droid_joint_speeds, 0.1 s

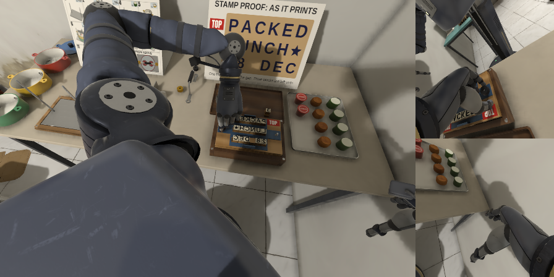R joints 52 45 -59 133 36 -98 69, 458 -147 110, 0 0 -100, 100 0 0, 96, tips 15 -12 123, 21 106 124, 4 106 125, -13 107 122, -28 104 102. L joints 66 82 -79 118 118 -82 -96, 313 307 79, 0 0 -100, 59 81 0, 23, tips 15 -22 124, 14 -77 126, 7 -43 74, -10 -40 66, -21 -39 60. Torso joints 633. Base. Head 56 60. Camera 88 55 548, 28 41 -87, 83 -56 0

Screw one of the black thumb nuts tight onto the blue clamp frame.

[0.00, 0.00, 0.00, -0.01, 0.00, 0.00, 0.00, 0.00, 0.000, 0.000, 0.000, 0.000, 0.000, 0.000, 0.000, 0.000, 0.000, 0.000, 0.000, 0.000, 0.000, 0.000, 0.000, -0.02, 0.09, 0.01, -0.03, 0.02, -0.04, -0.11, 0.79, 0.000, 0.000, 0.000, 0.006, 0.020, 0.002, 0.000, 0.000, 0.000, 0.000, 0.000, 0.000, 0.000, 0.000, 0.000, 0.000, 0.000, 0.000, 0.00, 0.00, 0.00]
